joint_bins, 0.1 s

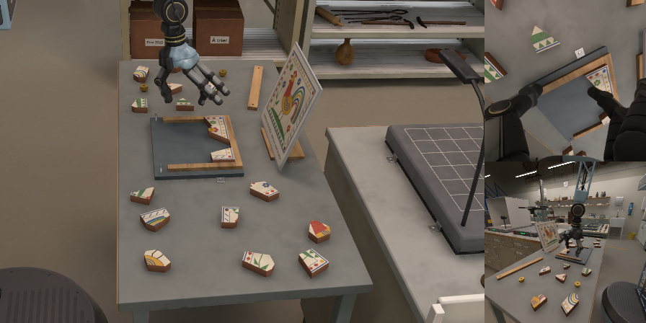R joints -46 72 -12 102 28 4 45, 575 316 94, 15 -9 -98, 85 -50 17, 86, tips 0 -55 176, 30 124 157, 0 54 178, -30 124 157. Torso joints 855. Base. Camera 350 -1277 1013, 21 79 -58, 98 -21 7

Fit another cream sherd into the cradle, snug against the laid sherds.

124 128 131 125 120 130 119 145 128 128 128 128 128 128 128 128 128 128 128 128 128 128 128 128
